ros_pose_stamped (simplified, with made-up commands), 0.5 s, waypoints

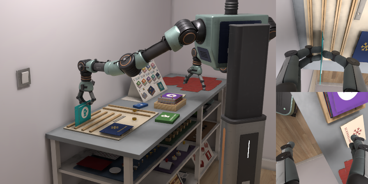R 622 -114 135, 10 3 -99, 91 41 10, 126, tips 0 -83 141, 12 82 142, -12 82 142. L 468 666 121, 3 2 -100, -73 -68 -4, 0, tips 0 9 128, 12 -8 130, -12 -8 130. Base. Camera -1505 1021 741, 91 -31 -26, -32 -95 0
right_pose: {position: {x: 0.6220, y: -0.1138, z: 0.1353}, orientation: {x: 0.542, y: 0.839, z: 0.039, w: 0.033}}
right_gripper: {position: 0.1261}
right_thumb: {thumb_x: 0.0000, thumb_y: -0.0826, thumb_z: 0.1410}
right_index: {index_x: 0.0115, index_y: 0.0816, index_z: 0.1423}
right_middle: {middle_x: -0.0115, middle_y: 0.0816, middle_z: 0.1423}
left_pose: {position: {x: 0.4679, y: 0.6661, z: 0.1213}, orientation: {x: -0.917, y: 0.398, z: -0.008, w: 0.016}}
left_gripper: {position: 0.0000}
left_thumb: {thumb_x: 0.0000, thumb_y: 0.0095, thumb_z: 0.1284}
left_index: {index_x: 0.0115, index_y: -0.0076, index_z: 0.1298}
left_middle: {middle_x: -0.0115, middle_y: -0.0076, middle_z: 0.1299}
base: {forward: 0.0000, left: 0.0000, turn_left: 0.000}

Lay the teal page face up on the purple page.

right_pose: {position: {x: 0.6218, y: -0.1146, z: 0.1355}, orientation: {x: 0.544, y: 0.838, z: 0.040, w: 0.033}}
right_thumb: {thumb_x: 0.0000, thumb_y: -0.0850, thumb_z: 0.1392}
right_index: {index_x: 0.0115, index_y: 0.0843, index_z: 0.1406}
right_middle: {middle_x: -0.0115, middle_y: 0.0840, middle_z: 0.1405}
left_pose: {position: {x: 0.4660, y: 0.6514, z: 0.2282}, orientation: {x: -0.920, y: 0.388, z: -0.027, w: 0.050}}
left_gripper: {position: 0.0002}
left_thumb: {thumb_x: 0.0000, thumb_y: 0.0047, thumb_z: 0.1255}
left_index: {index_x: 0.0115, index_y: -0.0039, index_z: 0.1277}
left_middle: {middle_x: -0.0115, middle_y: -0.0039, middle_z: 0.1276}
base: {forward: 0.0000, left: 0.0001, turn_left: 0.001}
